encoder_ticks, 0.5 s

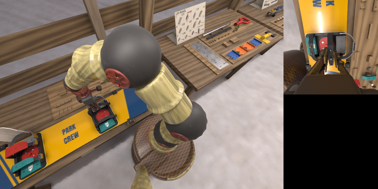R joints -29 -1 34 104 -1 43 -56, 445 228 163, 1 0 -100, 100 -8 1, 18. Torso joints 220. Base. Camera 28 156 865, 38 -29 -88, -59 -81 0
1719,2034,2434,3226,2042,2539,1410,18,220,0,0,2048

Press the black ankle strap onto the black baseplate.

1720,2037,2437,3227,2042,2531,1409,0,220,0,0,2048
